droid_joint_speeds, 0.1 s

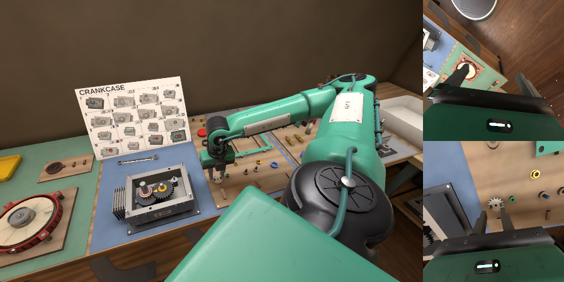R joints 89 86 -109 133 -104 75 83, 370 -390 47, 0 0 -100, -55 -84 0, 32. L joints 151 55 -124 108 126 -99 46, 464 315 429, 0 0 -100, 0 100 0, 110. Torso joints 631. Base. Head -49 42. Camera 108 -63 599, 49 -55 -68, -75 -66 0

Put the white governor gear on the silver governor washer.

[-0.04, 0.04, -0.02, -0.01, -0.03, -0.04, -0.10, 0.71, 0.00, 0.00, 0.00, 0.00, 0.00, 0.00, 0.00, 0.00, 0.000, 0.000, 0.000, 0.00, 0.00, 0.00]
